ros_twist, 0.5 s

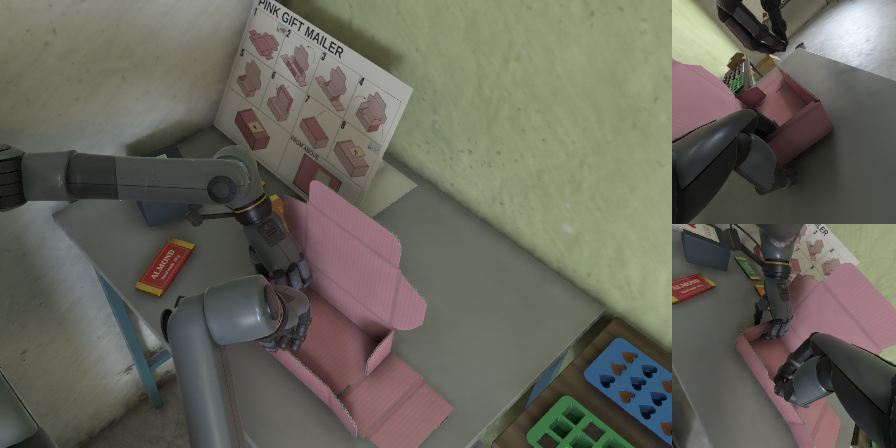R 448 -33 120, -10 -5 -99, 91 40 -11, 0, tips 17 41 123, 24 51 124, 6 50 124, -13 52 121. L 549 102 24, -1 0 -100, -3 100 0, 29, tips 17 -24 123, 26 -70 125, 6 -70 124, -15 -70 121. Base. Camera 138 -507 1024, 44 49 -75, 74 -68 0

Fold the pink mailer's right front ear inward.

right_twist: {linear: {x: -0.003, y: -0.041, z: -0.006}, angular: {x: -0.01, y: 0.02, z: 0.18}}
right_gripper: {position: 0.000}
right_thumb: {thumb_x: -0.001, thumb_y: -0.018, thumb_z: 0.008}
right_index: {index_x: 0.002, index_y: 0.010, index_z: 0.004}
right_middle: {middle_x: 0.000, middle_y: 0.005, middle_z: 0.003}
right_ring: {ring_x: 0.000, ring_y: 0.000, ring_z: 0.000}
left_twist: {linear: {x: 0.001, y: 0.003, z: 0.061}, angular: {x: 0.00, y: 0.00, z: 0.00}}
left_gripper: {position: 0.029}
left_thumb: {thumb_x: 0.000, thumb_y: 0.000, thumb_z: 0.000}
left_index: {index_x: 0.000, index_y: 0.000, index_z: 0.000}
left_middle: {middle_x: 0.000, middle_y: 0.000, middle_z: 0.000}
left_ring: {ring_x: 0.000, ring_y: 0.000, ring_z: 0.000}
cmd_vel: {linear: {x: 0.000, y: 0.000}, angular: {z: 0.000}}
